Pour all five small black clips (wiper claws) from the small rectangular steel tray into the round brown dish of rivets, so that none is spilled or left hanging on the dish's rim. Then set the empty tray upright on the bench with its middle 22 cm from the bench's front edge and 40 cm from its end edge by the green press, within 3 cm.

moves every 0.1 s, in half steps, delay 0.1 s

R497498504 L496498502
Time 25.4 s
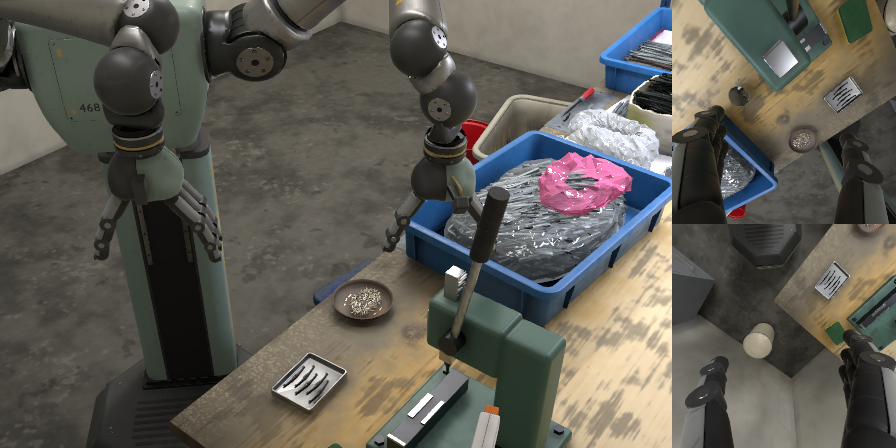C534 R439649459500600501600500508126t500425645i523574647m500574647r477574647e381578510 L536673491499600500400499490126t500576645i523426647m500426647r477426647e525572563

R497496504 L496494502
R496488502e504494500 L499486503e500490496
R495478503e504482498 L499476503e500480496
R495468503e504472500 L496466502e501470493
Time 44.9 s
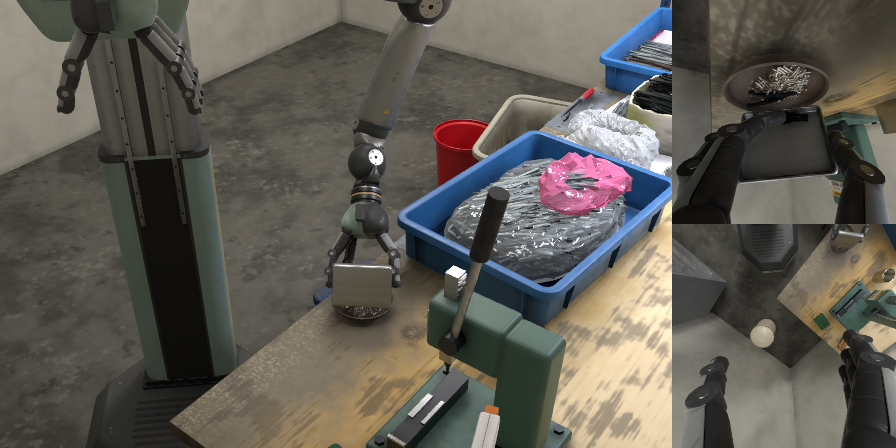C534 R439596460500600501600500508126t500425645i523574647m500574647r477574647e381524510 L508729539494561421597485480106t500562648i523492647m500438647r477441651e537614597

L499498514485500501500
L501498515481500503500
L500500518479500502500
L500500516479500502500
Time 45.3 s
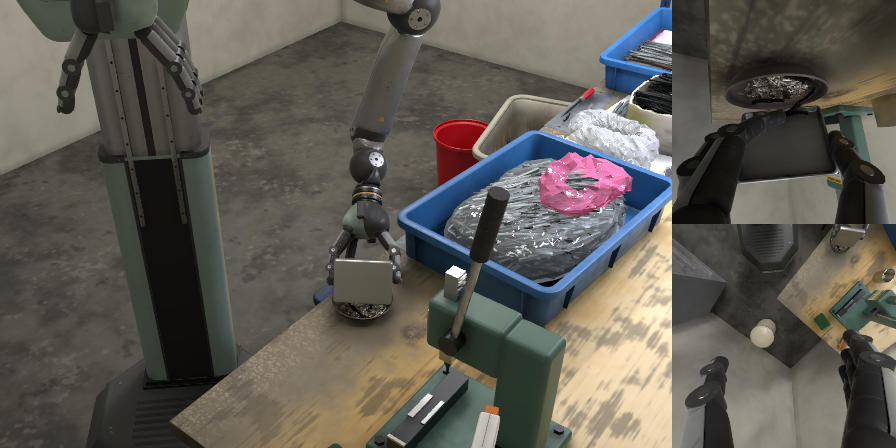C534 R439596459500600501600500508126t500425645i523574647m500574647r477574647e381524510 L508729542493551414597484483106t500562648i523492647m500438647r477441651e533620601

L500500516482500500500
L499498512
hold
L498498501498500501500
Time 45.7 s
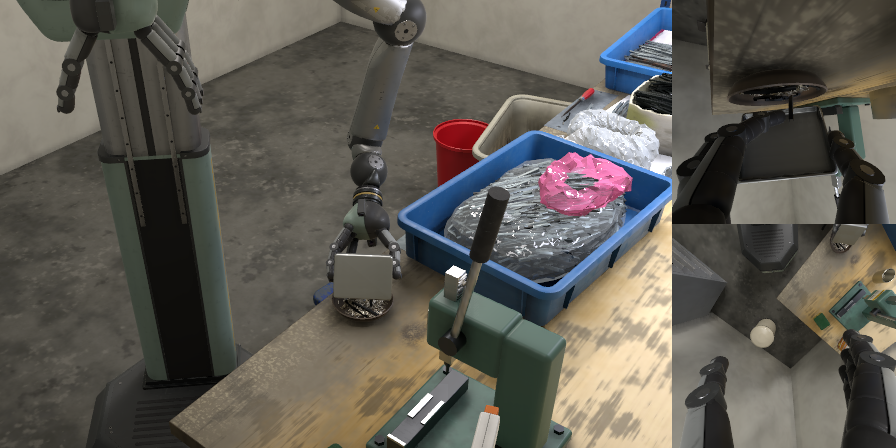C534 R439596460500600501600500508126t500425645i523574647m500574647r477574647e381524510 L508729544493542409597483484106t500562648i523492647m500438647r477441651e527627604

L498500501
hold
hold
hold
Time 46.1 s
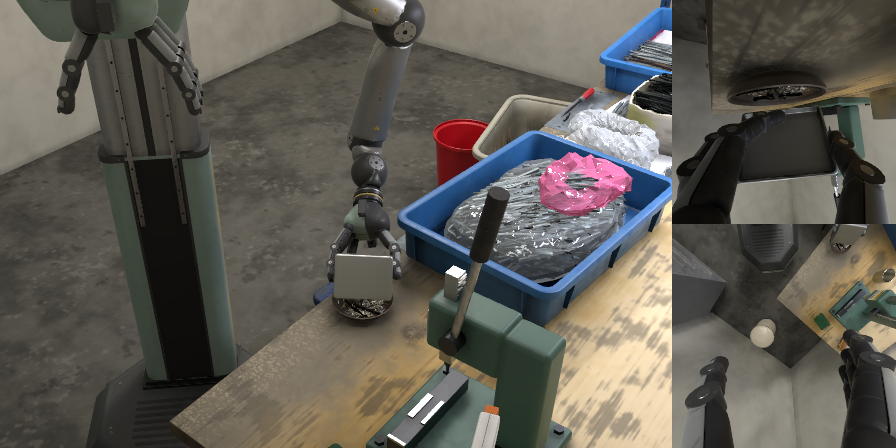C534 R439596459500600501600500508126t500425645i523574647m500574647r477574647e381524510 L508729544492541409597483484106t500562648i523492647m500438647r477441651e526627605

hold
hold
hold
hold
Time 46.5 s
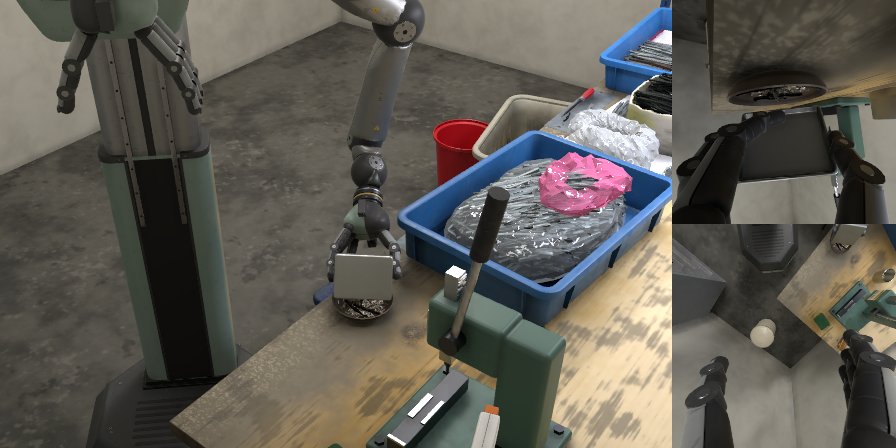C534 R439596460500600501600500508126t500425645i523574647m500574647r477574647e381524510 L508729544492541409597483484106t500562648i523492647m500438647r477441651e526627605

hold
hold
hold
hold
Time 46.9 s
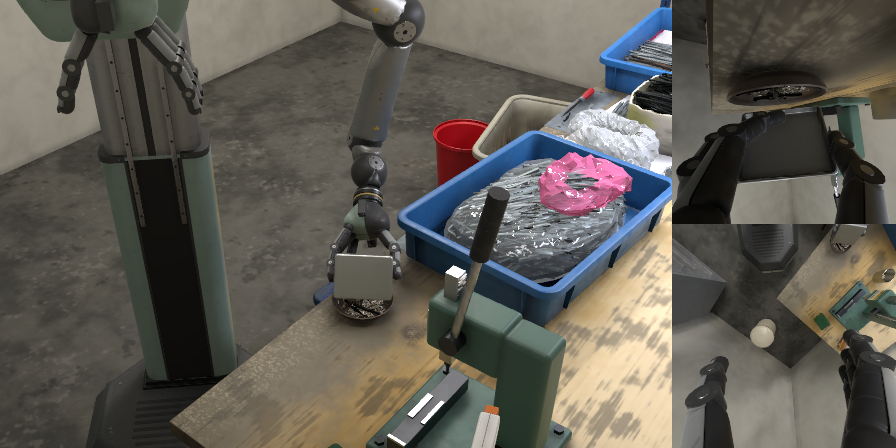C534 R439596460500600501600500508126t500425645i523574647m500574647r477574647e381524510 L508729544492541409597483484106t500562648i523492647m500438647r477441651e526627605

hold
hold
hold
hold
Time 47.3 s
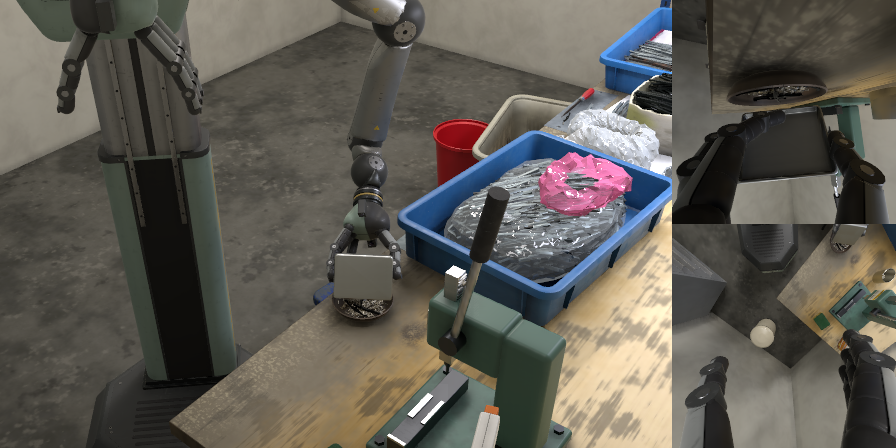C534 R439596460500600501600500508126t500425645i523574647m500574647r477574647e381524510 L508729544492541409597483484106t500562648i523492647m500438647r477441651e526627605

hold
hold
hold
hold
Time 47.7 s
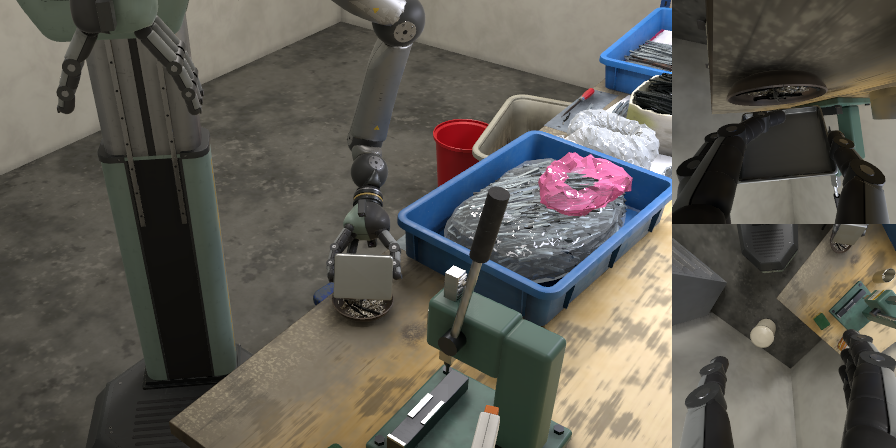C534 R439596460500600501600500508126t500425645i523574647m500574647r477574647e381524510 L508729544492541409597483484106t500562648i523492647m500438647r477441651e526627605

hold
hold
hold
hold
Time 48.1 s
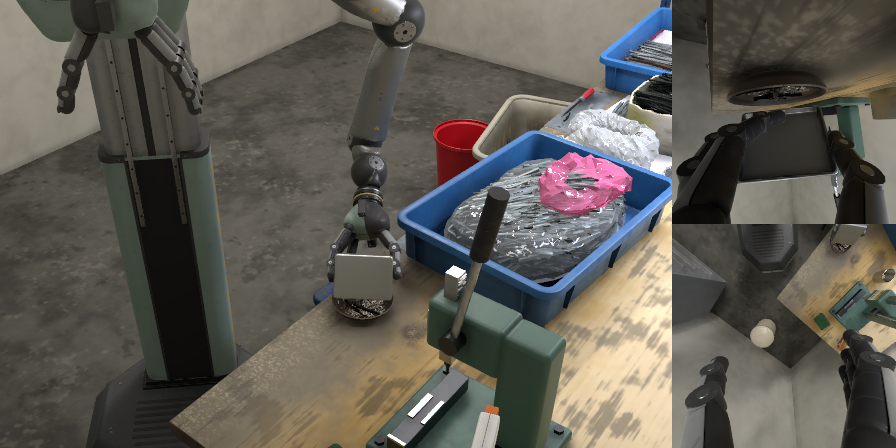C534 R439596460500600501600500508126t500425645i523574647m500574647r477574647e381524510 L508729544492541409597483484106t500562648i523492647m500438647r477441651e526627605

hold
hold
hold
hold
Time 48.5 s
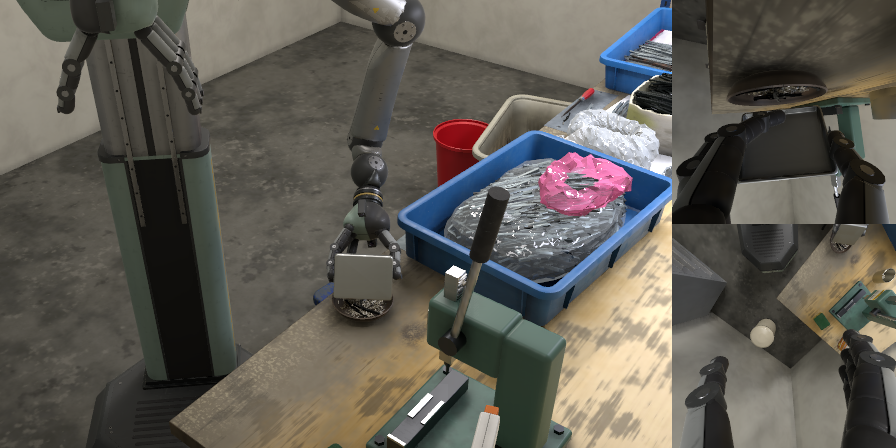C534 R439596460500600501600500508126t500425645i523574647m500574647r477574647e381524510 L508729544492541409597483484106t500562648i523492647m500438647r477441651e526627605

hold
hold
hold
hold
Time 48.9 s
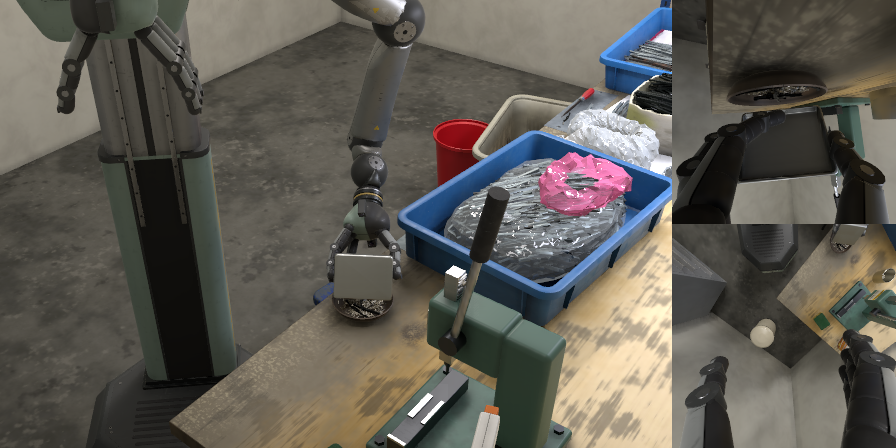C534 R439596460500600501600500508126t500425645i523574647m500574647r477574647e381524510 L508729544492541409597483484106t500562648i523492647m500438647r477441651e526627605

hold
hold
hold
hold
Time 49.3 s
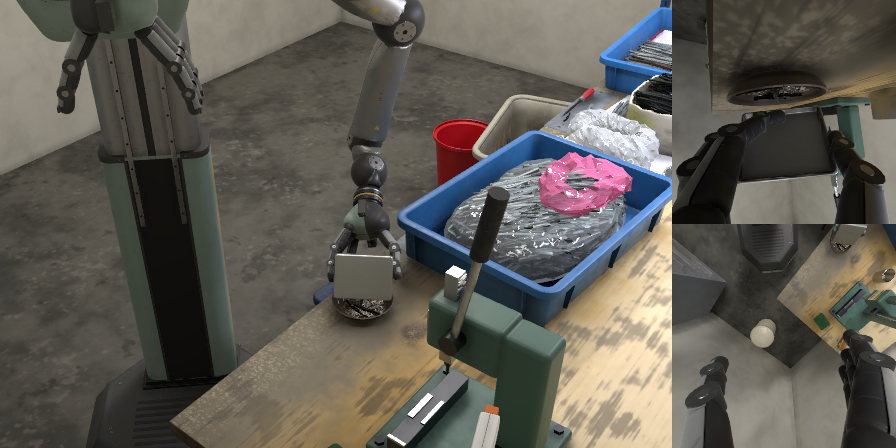C534 R439596460500600501600500508126t500425645i523574647m500574647r477574647e381524510 L508729544492541409597483484106t500562648i523492647m500438647r477441651e526627605

hold
hold
hold
hold
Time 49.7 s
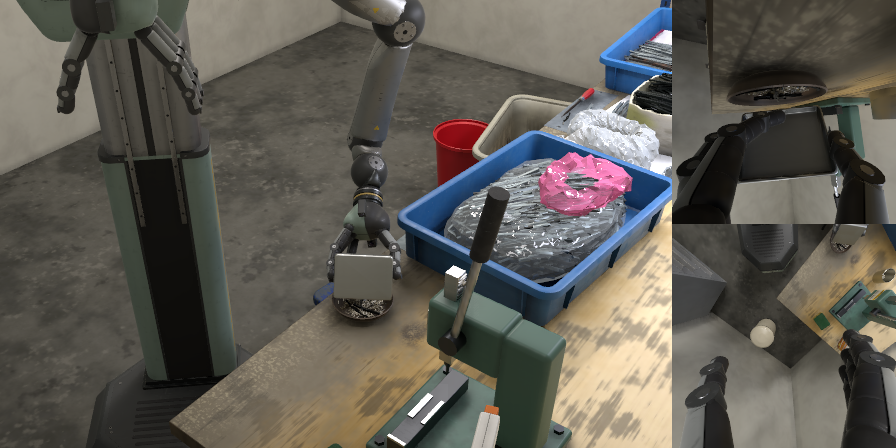C534 R439596460500600501600500508126t500425645i523574647m500574647r477574647e381524510 L508729544492541409597483484106t500562648i523492647m500438647r477441651e526627605

hold
hold
hold
hold
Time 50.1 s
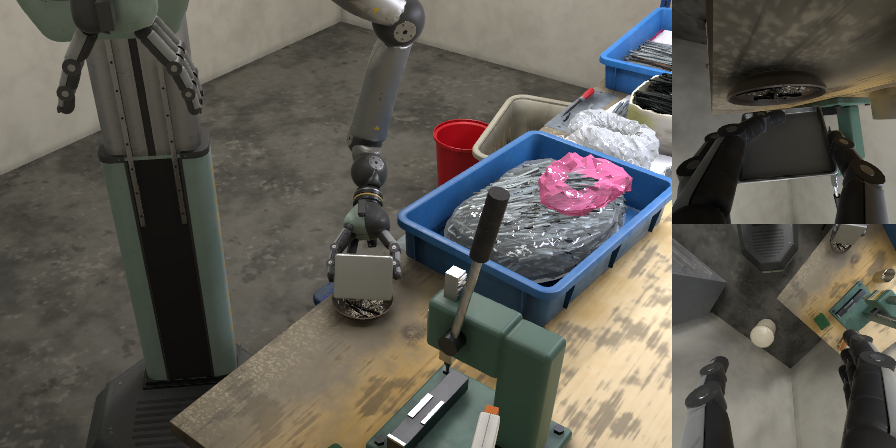C534 R439596460500600501600500508126t500425645i523574647m500574647r477574647e381524510 L508729544492541409597483484106t500562648i523492647m500438647r477441651e526627605

hold
hold
hold
hold
